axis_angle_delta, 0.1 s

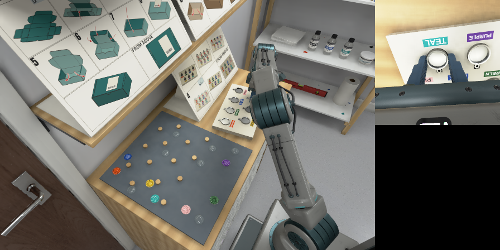R 428 -433 33, 0 0 -100, -14 99 0, 36. Base. Camera 219 368 763, 38 -53 -76, -83 -56 -4

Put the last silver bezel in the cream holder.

position: 0.0 0.0 0.0; rotation: 0.01 0.00 -1.00 0.5; gripper: 4.6
base: 0.0 0.0 0.0
